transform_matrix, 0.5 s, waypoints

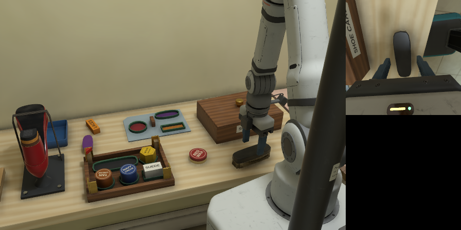R 349 -88 64, 0 0 -100, -100 2 0, 64. Base. Camera -360 538 769, 75 -37 -54, -46 -89 -2
matrix: -0.017 -1.000 0.001 0.349 -1.000 0.017 0.001 -0.088 -0.001 -0.001 -1.000 0.064; gripper: 0.064
base: 0.000 0.000 0.000

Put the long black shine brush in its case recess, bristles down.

matrix: -0.018 -1.000 0.001 0.349 -1.000 0.018 0.001 -0.088 -0.001 -0.001 -1.000 0.031; gripper: 0.055
